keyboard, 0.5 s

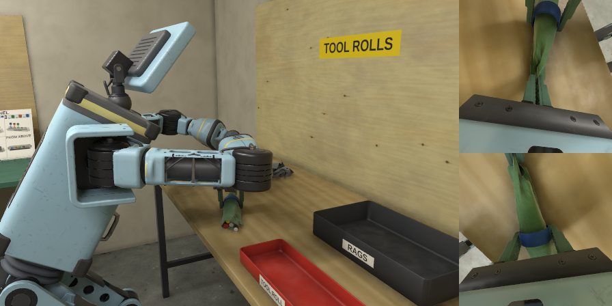R -5 470 1180, 1 97 22, 100 0 -7, 57. L 3 472 1313, -5 82 -58, -100 0 8, 3. Base. Camera 501, -1 24 97, 100 2 0

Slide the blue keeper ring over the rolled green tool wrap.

R> f1 s1 z10
